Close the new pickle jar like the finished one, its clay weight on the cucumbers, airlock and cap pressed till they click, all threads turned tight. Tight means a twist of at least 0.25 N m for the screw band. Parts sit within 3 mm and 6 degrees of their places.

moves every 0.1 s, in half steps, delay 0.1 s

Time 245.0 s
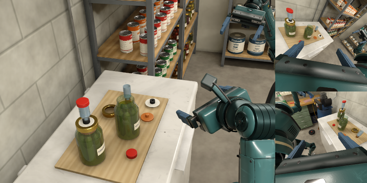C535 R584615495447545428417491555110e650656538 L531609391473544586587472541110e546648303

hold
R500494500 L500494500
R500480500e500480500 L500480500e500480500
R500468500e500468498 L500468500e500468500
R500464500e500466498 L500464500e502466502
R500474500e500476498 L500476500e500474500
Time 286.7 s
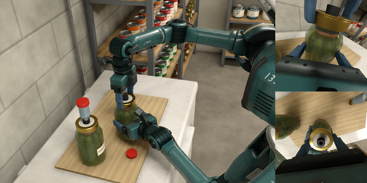C535 R480658460500600501549499587073e530615514 L479678463445523581583500556092e555681362

R498502500496590502500
R498502500496568502500
R498500500498538502500
R498500500498516502500
L498500498
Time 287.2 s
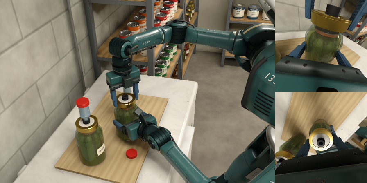C535 R480659460501600501589499546073e530615514 L479678463447523582584499555092e554680361

hold
R498500500498506502514 L498500498500496500517
hold
hold
hold
R500498500500502502500 L502500498
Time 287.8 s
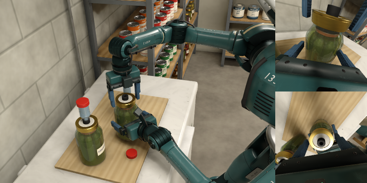C535 R480659460501600500590500544087e530615514 L478678463446523581583499556110e555681361

R500484500 L508498488
R502468502500498502469 L518494474500500500460
R508458510504492504500 L528488460500500500460
R516458526506486508500 L532488452500498498460
R526472546510478512500 L524492458494492492460e520508472
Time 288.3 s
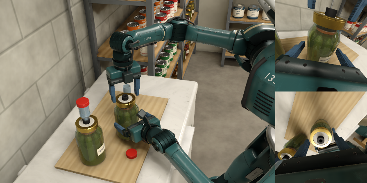C535 R480653461498600501589501545076e531612515 L482677458445523581583499556101e558682357

R532486564512472516500 L514500466486486484466e510508496
R534498572514470516500 L504502466482482480500
R534504572514468516500 L502504464480480478500
R532512570514468516500 L500506460480478476500
R530518570514470516500 L500508460480478476500
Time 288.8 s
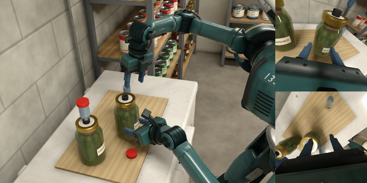C535 R488649477483598509574507566056e540611532 L486676447440540569574496567058e561684354

R526524570514470516500 L500512462480478478500
R520530570514470516500 L498514462478478478500
R514536568514470516500 L496518462478478478500
R508542564514470516500 L496520464480480478500
R498550558514468516500 L498524470482480478500e472480506
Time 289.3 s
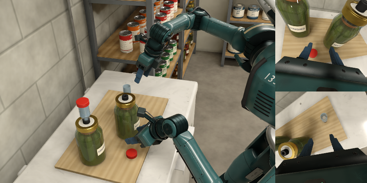C535 R495656496464592514551507586056e557616549 L485680436439564547558496581058e557682358

R488556550512468516500 L496526478484482480500e468472500
R478558538512472516500 L496522488486486486500e472474498
R472556526512474516500 L498514496492492492500e480482498
R476540514508480512500 L498508498496496496500e486486494
R484524506504490508500 Le490488492
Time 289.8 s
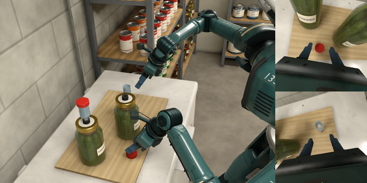C535 R491671507447584512525502597056e570622557 L485685431444578529546500589058e550676358

R492512502502496504500 L500500500500500498500e490488490
Le492488490
R498500500 Le492488490
R498500500500500500500 L500500500
Le494494494
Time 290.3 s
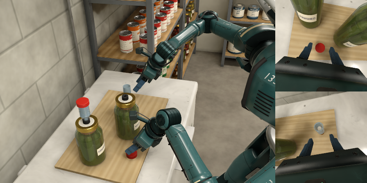C535 R489674508444582511520500598056e571623557 L485685431445579528545500589058e547673356

R500500500
hold
hold
R488508502
R476518504
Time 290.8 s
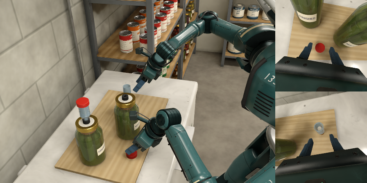C535 R489674508444582511520500598056e571623557 L485686431445579528545500589058e547672355

R466528506e478500490
R458532508
R458532510
R464532508502498500500
R472524506
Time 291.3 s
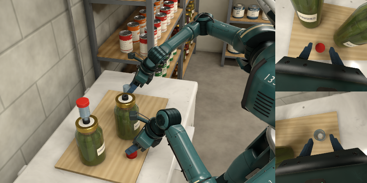C535 R479681510444582511520500598056e565625554 L484686431445579528545500589058e547673355

R480516502
R490508502
hold
hold
R500500500500500500460
R500500500500500500460
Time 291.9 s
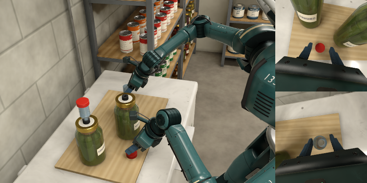C535 R475685511444582511519499598056e562626553 L485686431445579528545500589058e547673355

R500500500500500500460
R500500500500500500460
R500500500500500500463
hold
hold
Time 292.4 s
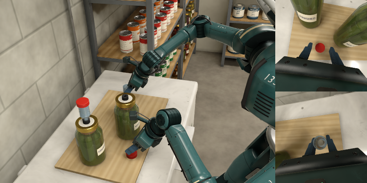C535 R475685511444582511519499598033e562626553 L485686431445579528545500589058e547673355

hold
R500486500
R500470500
R500456498
R502446494500496500500
R506432480500490500500
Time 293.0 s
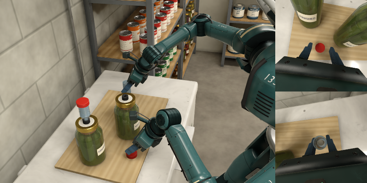C535 R475678511444582511518500598033e563624553 L485686431445579528545500589058e547673355

R510420466500486500500
R512416452500484500500
R514420440498482500500e486468490
R516428432500482500500
R518430428500484500500
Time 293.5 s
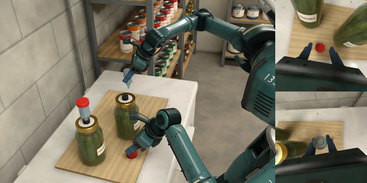C535 R478657499443582503504500600033e562618552 L484686431445579528545500589058e547673355

R520436422500484500500
R522440420500484500500
R522446416500482500500
R522454412500482500500
R522468414500484500500
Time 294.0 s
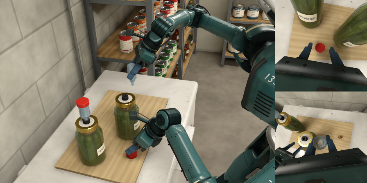C535 R484641477443582494489500599033e554611546 L485686431445579528545500589058e547673355

R522480422500486500500e468476464
R516490444498490500500
R510498466498494500500
R504502482
R502502492
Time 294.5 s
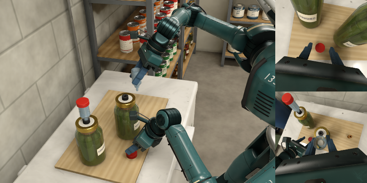C535 R488637462444582488479500598033e546607538 L485686431445579528545500589058e547673355

hold
hold
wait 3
R482500496
R464500492
R456502492
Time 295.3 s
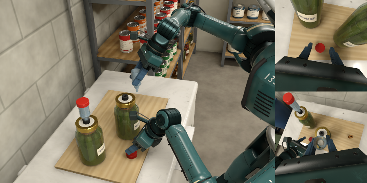C535 R487638461443582488479500598033e545607537 L485686431445579528545500589058e547673355

R458502494
R468504496
R480504496
R490506498
R496506500
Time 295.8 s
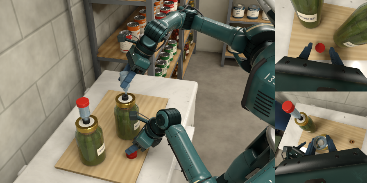C535 R477639459444582488479500598033e541608532 L484686431445579528545500589058e547673355

R498510500
R500512500
R500516500
R500520500
R500520500
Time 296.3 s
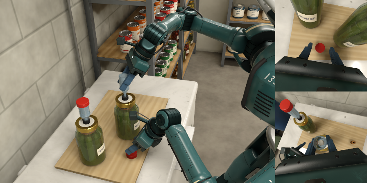C535 R477641459444582488479500598033e541609532 L485686431445579528545500589058e547673355

R500516500
R500514500
R500516500
R500522500
R500528500
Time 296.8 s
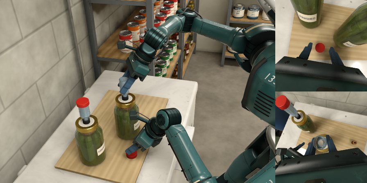C535 R477644459443581488479500598033e541611533 L485685431445579528545500589058e547672355

hold
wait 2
R500520500
R500512500
R500504500
R500498500
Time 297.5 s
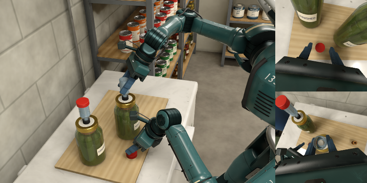C535 R477645459443581488479500598033e541611533 L485686431445579528545500589058e547673355

R500496500
hold
hold
R502496500500500500521
hold
hold
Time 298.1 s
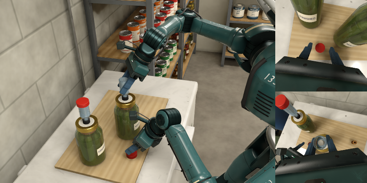C535 R477645459444582488479500598037e541611533 L484686431445579528545500589058e547673355

hold
hold
hold
R504494502 L500506500
R512482504 L496516502
R522468504 L494528504
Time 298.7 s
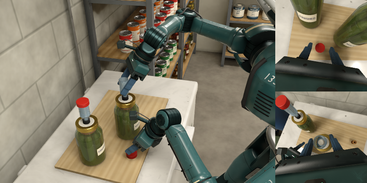C535 R477644459444582488479500598054e541610533 L484686431445579528545500589058e547673355

R530458506e512474508 L492536506
R536454518500504500500 L492538504
R542458540500512500500 L494528502
R544468562500518498500 L496516502
R544480580500520498500 L498506502
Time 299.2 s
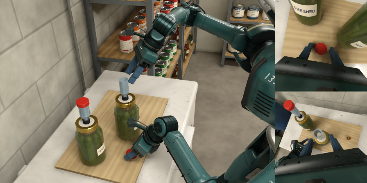C535 R485633464443582490483500599054e546605537 L483694432445579528545500589058e549675355

R542490590500522500500 L500502502500500500460
R540496596500524500500 L500500500500500500460
R536500592500522498500 L500500500500500500460
R532502586500520498500 L500500500500500500460
R524504570500516500500 L500500500500500500460
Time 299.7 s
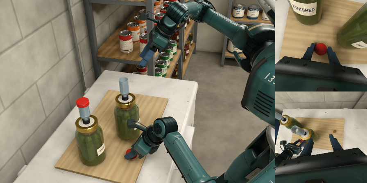C535 R496630488442582502503500600054e561607551 L482695432445579528545500589040e549675355

R518504548502512500500e536506520
R510502528e522498510
R504500510500502498500
R500500502
hold
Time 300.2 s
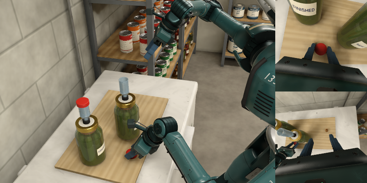C535 R501631499443582507512500599054e570609556 L482695432445579528545500589040e549675355

hold
L500482500
L500462500500502500500
L500432502500504500500
L502410504498506500500
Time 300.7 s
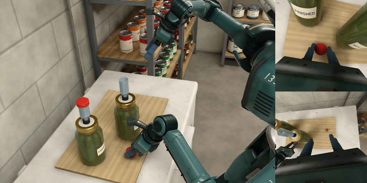C535 R501631499443582507512500599054e570609556 L482691432445579528546500589040e548674355

L502396506498506500500
L502392510500506500500
L502390514500506500500e454440516
L502390516500506500500e452426514
R500500500 L502392522500506500500e456422520
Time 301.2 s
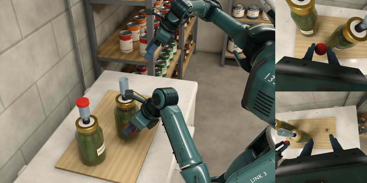C535 R501631499443582507512500599054e570609556 L483664434447579531551500586040e537661359

L502394528500508500500e460414520
L504398540500508500500e464414532
L504404550500506500500
L506424566502506500500
L508446572502506500500
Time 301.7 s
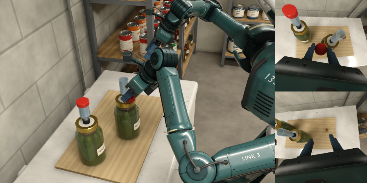C535 R501631499443582507512500599054e570609556 L484636443449579534556501583040e527639367

L506476560
L504494540500502500500
L500502520
L500502508
hold
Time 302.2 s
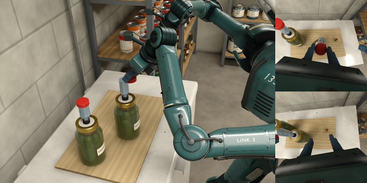C535 R501631499443582507512500599054e570609556 L485630457450579536559500581040e526631378

L500500502
hold
L500500500
hold
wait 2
L490500506
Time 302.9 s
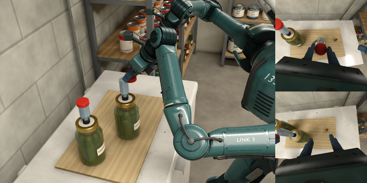C535 R501631499443582507512500599054e570609556 L485630457450579536559500581040e526631379

L480500512
L476502516
L476502516
L482502512
L488502508
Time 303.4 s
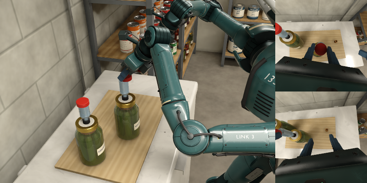C535 R501631499443582507512500599054e570609556 L480630460451579536559500581040e526630381

L494502504
L498504502
L500508502
L500514500
L500514500
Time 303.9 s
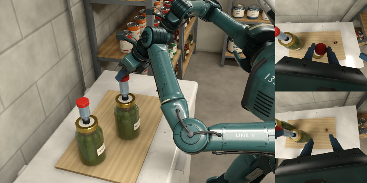C535 R501631499443582507512500599054e570609556 L479631461450579536559500581040e526630382

L500514500
L500514498
L500514498
L500518498
L500522500
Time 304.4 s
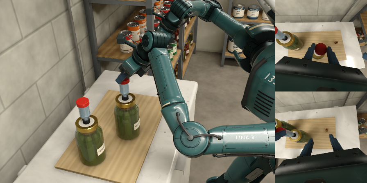C535 R501631499443582507512500599054e570609556 L479634461450578537559500581040e526632381

hold
hold
hold
L500514498
L500508498
L500502498
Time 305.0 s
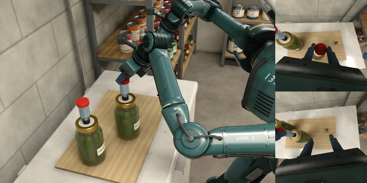C535 R501631499443582507512500599054e570609556 L479634461449578537559500581040e526632381

L500498498
L502496498
hold
hold
L500496500500502500518
hold
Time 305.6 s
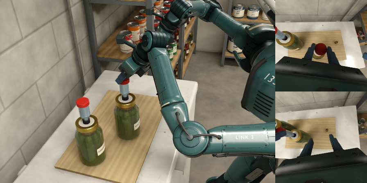C535 R500631499443582507512500599054e570609556 L479634461450579536559500581040e526631382

hold
hold
hold
hold
L504492496
L510478494e500494500
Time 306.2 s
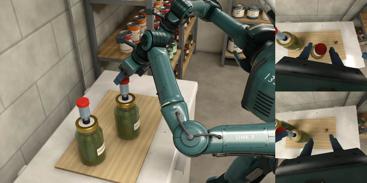C535 R501631499443582507512500599054e570609556 L479633461451579537559500580058e526631381

L518466482500498500500e498488496
L526458466498494500500e496484486
L532462442498492498500e494478460
L540474420498490496500e494472428
L542488408498488496500e498462404
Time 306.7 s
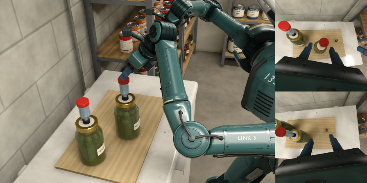C535 R501631499443582507512500599054e570609556 L485624452450579534556500583058e525628377

Re500498500 L540498408498488494500e506460396
L532500422498492494500e514460406
L522504446498494496500e514466430
L512506470e510480460
hold
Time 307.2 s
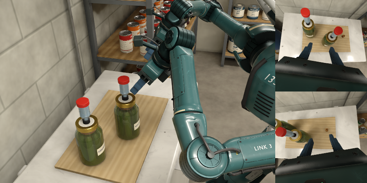C535 R501631499443582507512500599054e570609556 L493623432449581528548500587058e527618353

L502502498
hold
hold
L500500500
hold
